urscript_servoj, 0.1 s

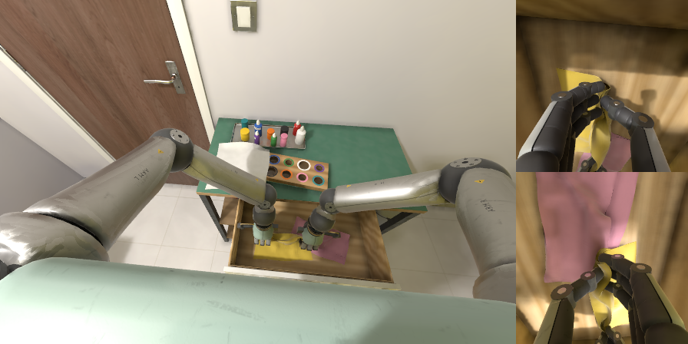R joints 69 31 -126 100 -46 -24 -25, 354 -175 667, -3 0 -100, -100 0 3, 0, tips 0 -6 144, 23 4 145, 0 11 147, -23 5 145. L joints 70 3 -127 87 -50 -17 -6, 357 5 667, -3 -1 -100, 100 -1 -3, 0, tips 0 7 143, 23 -5 145, 0 -11 147, -23 -6 146. Torso joints 777. Base. Head 5 56. Camera 126 6 1491, 55 5 -83, 9 -100 0
servoj([1.2021, 0.5460, -2.2003, 1.7512, -0.8004, -0.4205, -0.4363]) # right
rq_move(255) # right
set_thumb([0.000, -0.006, 0.144]) # right
set_index([0.023, 0.004, 0.145]) # right
set_middle([0.000, 0.011, 0.147]) # right
set_ring([-0.023, 0.005, 0.145]) # right
servoj([1.2146, 0.0526, -2.2223, 1.5195, -0.8802, -0.2999, -0.1071]) # left
rq_move(254) # left
set_thumb([0.000, 0.007, 0.143]) # left
set_index([0.023, -0.005, 0.145]) # left
set_middle([0.000, -0.011, 0.147]) # left
set_ring([-0.023, -0.006, 0.146]) # left
set_torso([0.777])
set_base([0.000, 0.000, 0.0000])
set_head([0.0884, 0.9768])

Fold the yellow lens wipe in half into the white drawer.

servoj([1.1923, 0.5396, -2.2011, 1.7177, -0.7791, -0.4138, -0.4604]) # right
rq_move(254) # right
set_thumb([0.000, -0.002, 0.142]) # right
set_middle([0.000, 0.006, 0.145]) # right
servoj([1.1889, 0.0592, -2.1985, 1.4746, -0.8866, -0.3046, -0.1535]) # left
rq_move(255) # left
set_thumb([0.000, 0.004, 0.142]) # left
set_index([0.023, -0.006, 0.145]) # left
set_middle([0.000, -0.005, 0.145]) # left
set_ring([-0.023, -0.005, 0.145]) # left
set_torso([0.775])
set_base([0.000, 0.000, -0.0002])
